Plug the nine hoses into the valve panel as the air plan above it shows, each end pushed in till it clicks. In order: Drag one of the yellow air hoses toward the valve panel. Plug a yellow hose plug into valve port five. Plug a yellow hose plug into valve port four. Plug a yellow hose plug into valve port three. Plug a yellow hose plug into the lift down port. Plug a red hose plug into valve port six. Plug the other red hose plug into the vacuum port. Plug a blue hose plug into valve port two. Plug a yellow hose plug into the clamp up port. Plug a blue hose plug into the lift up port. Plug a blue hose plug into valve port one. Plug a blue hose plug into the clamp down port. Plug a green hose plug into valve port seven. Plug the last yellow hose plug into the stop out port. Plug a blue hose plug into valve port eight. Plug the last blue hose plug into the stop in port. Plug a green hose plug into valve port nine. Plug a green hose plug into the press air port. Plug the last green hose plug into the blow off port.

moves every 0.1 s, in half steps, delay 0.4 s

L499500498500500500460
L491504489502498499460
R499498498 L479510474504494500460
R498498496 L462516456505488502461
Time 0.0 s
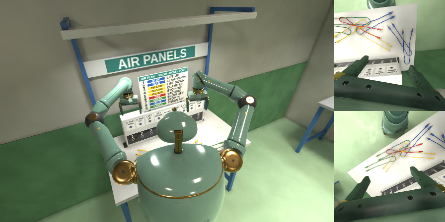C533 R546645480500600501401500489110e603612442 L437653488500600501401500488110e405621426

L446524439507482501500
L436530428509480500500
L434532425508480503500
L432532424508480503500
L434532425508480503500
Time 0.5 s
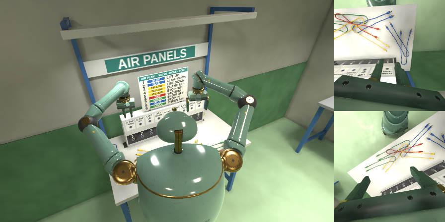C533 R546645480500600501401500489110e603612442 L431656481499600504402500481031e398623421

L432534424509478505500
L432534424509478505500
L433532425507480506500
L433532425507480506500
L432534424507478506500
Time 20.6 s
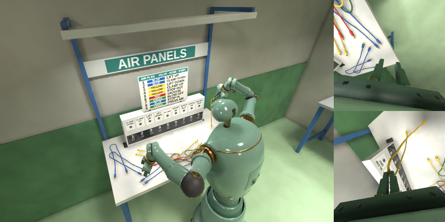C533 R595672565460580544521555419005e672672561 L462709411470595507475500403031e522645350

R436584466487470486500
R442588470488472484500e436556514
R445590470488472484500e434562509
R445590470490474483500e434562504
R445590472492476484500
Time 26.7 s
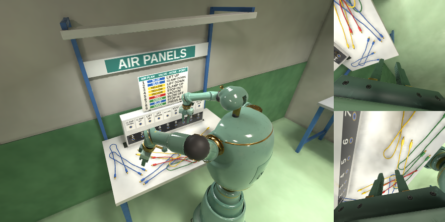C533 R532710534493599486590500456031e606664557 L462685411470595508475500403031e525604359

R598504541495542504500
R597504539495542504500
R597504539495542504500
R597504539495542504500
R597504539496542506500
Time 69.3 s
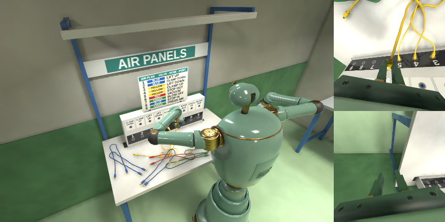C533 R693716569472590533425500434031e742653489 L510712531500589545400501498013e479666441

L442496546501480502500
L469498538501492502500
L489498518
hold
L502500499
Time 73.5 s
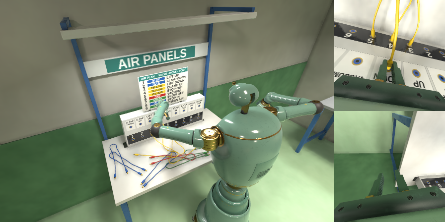C533 R693716569472590533425501434031e742654488 L478712550480589540410500456013e482664455

L507474486
L515452471500496500500
L526450446500486500500
L534462425498476501500
L539478414498468501500
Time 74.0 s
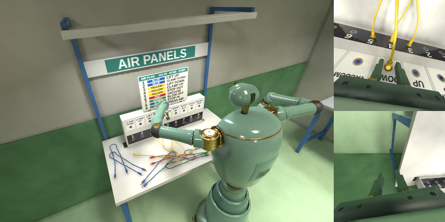C533 R693716569472590533425501434031e742654488 L478711548481589540410500457031e482664454

L541490408497464499500
L536498402497460499500
L522504400497456499500
L495512403499452498500
L466524408499452498500
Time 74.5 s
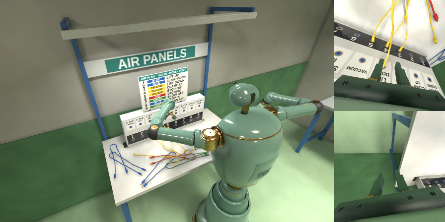C533 R693716569472590533425500434031e742654488 L487701530472589536420500440031e479658443

L443532419497456499500
L429536432497458499500
L425538438497460499500
L425538438498460501500
L433548436498458501500
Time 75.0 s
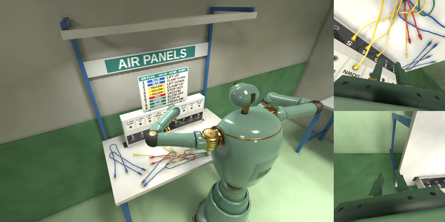C533 R693716569472590533425500434031e742654488 L487703507462589524448501414031e477656428

L447560438500456500500
L470574444500456500500
L490584450500458500500
L507586457500462500500e499510507
L514582463498466501500
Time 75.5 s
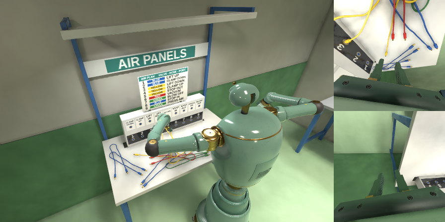C533 R693716569472590533425501434031e742654488 L465716487456590504490500401031e478661414

L513566472500472500500
L512548479500480500500
L508524488500490500500
hold
L500500500500500500500
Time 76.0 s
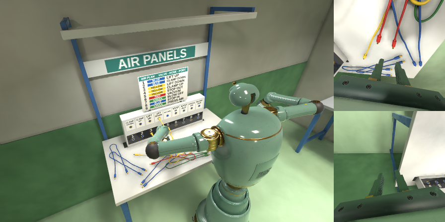C533 R693716569472590533425501434031e742653488 L464737476457590489524500403031e478664414

hold
L500502500
L496522500
L490546502
L488554503
L490550502
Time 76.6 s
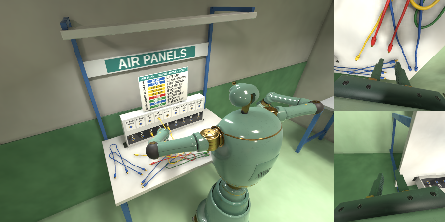C533 R693716569472590533425501434031e742654489 L465744473459590485533500406031e478666415

L495544503503500501500
L498540501
L500534500
L502530499
L502516499
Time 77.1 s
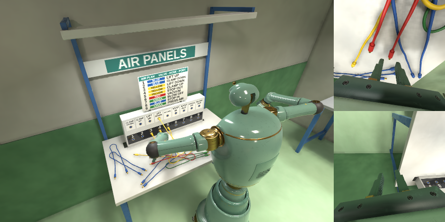C533 R693716569472590533425501434031e742654489 L463754474459590485533499406031e478669419

L499504498
hold
hold
L499500498500500500469
hold
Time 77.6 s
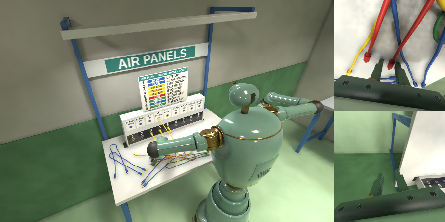C533 R693716569472590533425501434031e742654489 L463764474458590486533500406031e478673423

hold
hold
L502496499
L501468497
L502434495500504500500
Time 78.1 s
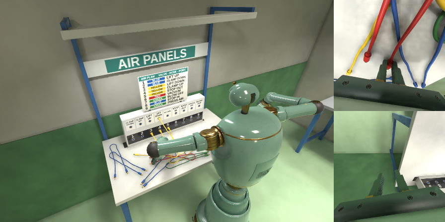C533 R693716569472590533425501434031e742654489 L463764474458590486533501406013e478673422

L509412485499512498500
L511400477499520498500
L514396474500524500500
L517398470498526501500
L521396475498528501500
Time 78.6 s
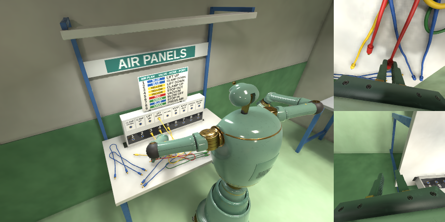C533 R693716569472590533425501434031e742654489 L463754473458590487530501405013e478670418

L530400488498530501500
L548422518498534501500
L566448547498536501500
L574472569500532500500
L574490580500530500500e469496591
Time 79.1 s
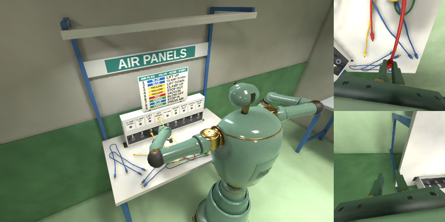C533 R693716569472590533425501434031e742654489 L468726466456590498506501400013e483662398

L575498582500528500500
L577498581500528500500
L577500581500528500500
L575500582502528499500
L575500582502528499500
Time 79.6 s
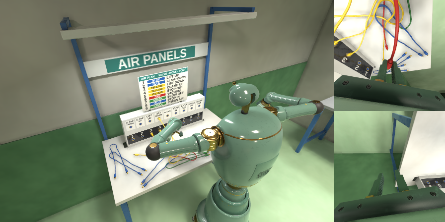C533 R693716569472590533425501434031e742653489 L487716482456589511476500403013e480661408

L575498582502528499500
L578498583502528499500
L578500583502528499500
L572504586502530499500
L563510588502532499500
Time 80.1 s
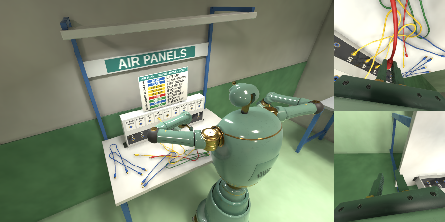C533 R693716569472590533425501434031e742653489 L509716505460589522451500413013e478660439

L540528592502532499500
L517546594502532499500
L492560587502532499500
L472568579504530498500e510554502
L462568575504528498500
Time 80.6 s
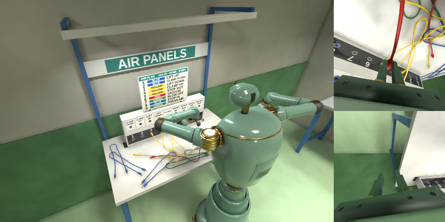C533 R693716569472590533425501434031e742653489 L527717526467589531431499427013e487662466

L461562573504524500500
L466548564504516500500
L471530551503508501500
L479512527
hold
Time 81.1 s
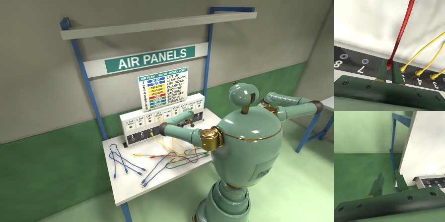C533 R693716569472590533425501434031e742654488 L525734550477589539414500450013e493676472

hold
hold
hold
hold
hold
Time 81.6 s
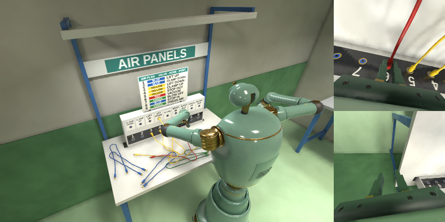C533 R693716569472590533425501434031e742654488 L520741561480589542410500457013e496681474

L497498499
hold
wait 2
L498512505500502500500
L496524511502502499500
L497526512503502501500
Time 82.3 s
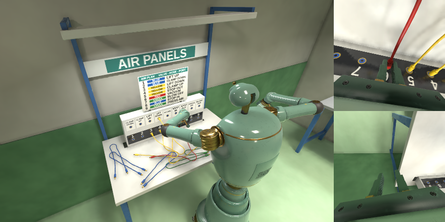C533 R693716569472590533425501434031e742654488 L519741560480589542410500456013e496681474

L497520512
L496512511
L496506511502500499500
L494500511
L494498511
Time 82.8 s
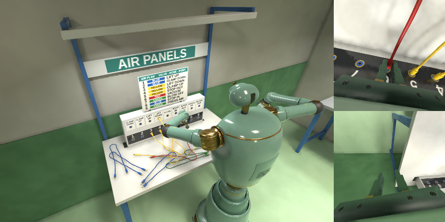C533 R693716569472590533425501434031e742654488 L519746563480588543409500458013e498683475

L494498511
L494498511
L492498512
L490498518
L490498518
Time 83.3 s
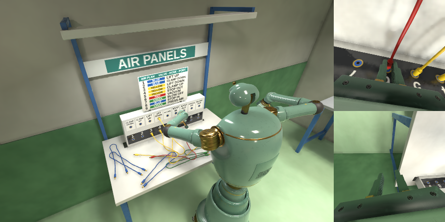C533 R693716569472590533425501434031e742654488 L517747566480588543409500458013e499685477

L489498518
L490498516
hold
hold
L497498503
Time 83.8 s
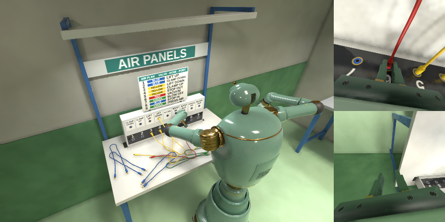C533 R693715569472590533425501434031e742654488 L516747569481589542409500458013e501685479

L500498496
L502498495
hold
hold
L502498495500500500518
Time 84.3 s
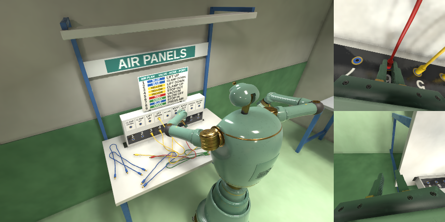C533 R693716569472590533425501434031e742654488 L516747569480588543409500458013e501685479

hold
hold
hold
L504486494
L509460481e482474490
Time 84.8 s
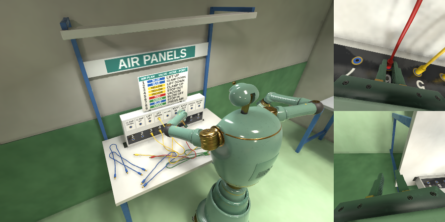C533 R693716570472590533425500434031e742654488 L516747569480588543409500458030e501685478

L517442461500496500500
L528436441500490500500
L535440427498482501500
L537444422498478501500
L536448420497476499500
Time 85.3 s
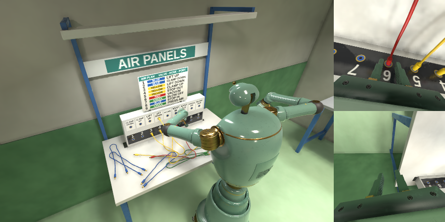C533 R693716569472590533425500434031e742653489 L517743566480588543409500458031e499682477

L537448417497476499500
L524450414496474500500
L500456410496470500500
L470466415497470499500
L439480425497470499500
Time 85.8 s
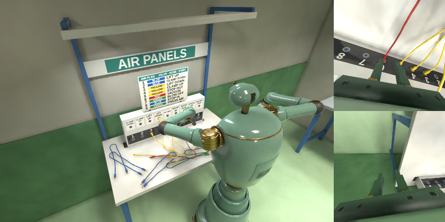C533 R693716569472590533425500434031e742653489 L527725545473588539419501442031e492673471

L420490431497472499500
L412496437497474499500
L410498443497474499500
L410500444497474499500
L410498444498474501500
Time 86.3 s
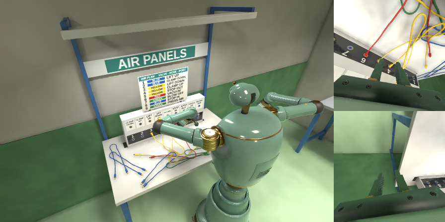C533 R693716569472590533425500434031e742653489 L520716523464588530437501422031e485662461

L410498443498476501500
L410498444500476500500
L410498444500476500500
L410502444497474499500
L414510447499472498500
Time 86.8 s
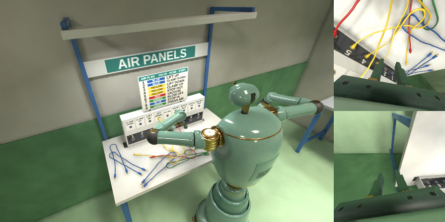C533 R693716569472590533425500434031e742653489 L495715507459589520457501410031e478661437

L425532453500472500500
L444562464500470500500
L466582478500472500500
L485592491500476500500
L499586498500480500500
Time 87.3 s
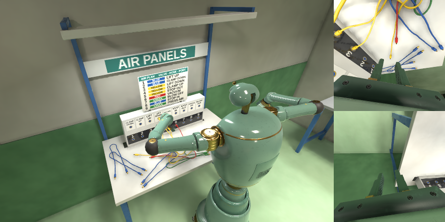C533 R693716569472590533425500434031e742653488 L470717492457590509481501402031e478662417

L503566501501484502500
L503542501501490502500
L502518499500496500500
hold
hold
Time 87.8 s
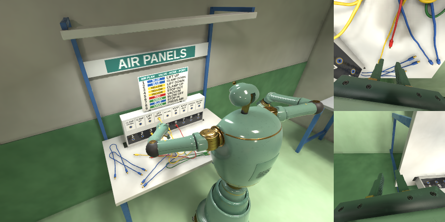C533 R693716569472590533425501434031e742653489 L463739488456590498504500400031e478667419

hold
hold
hold
L503498501
Le498490505
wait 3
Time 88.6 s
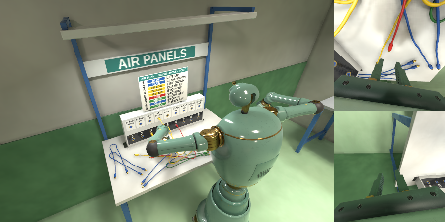C533 R693716569472590533425501434031e742653489 L463743488456590497507500400031e478669422

L496524500500500491490
L492548502501502484500
L490552502501502484500
L492546502502500486500
L496534500502500490500
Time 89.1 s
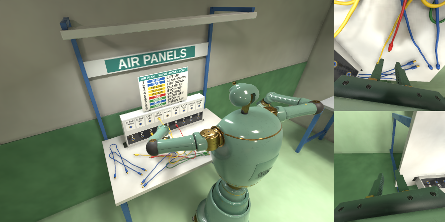C533 R693716569472590533425501434031e742654489 L463744488457590497507500400031e478668422

L500524500
L500520500501500497500
L500520500
L500520500
L499518498
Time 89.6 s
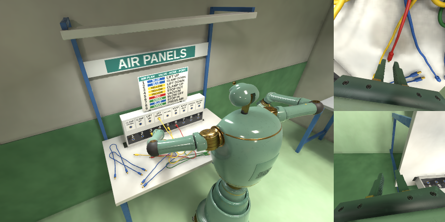C533 R693716569472590533425501434031e742654488 L461756489469595498507500400021e478672424

L500510500
L500502500
hold
hold
L500508500
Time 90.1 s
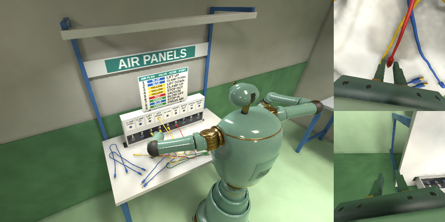C533 R693716569472590533425501434031e742654488 L461762489470595498507500400021e478674426

L500514500
L502510499
hold
hold
hold
L501502497
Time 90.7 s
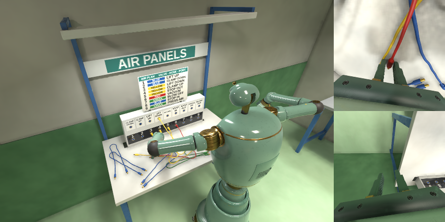C533 R693716569472590533425501434031e742654488 L461763489469595498507500400021e478675427

L501496497
L501496493
L501496488
L501498488
L501500488
L500508491
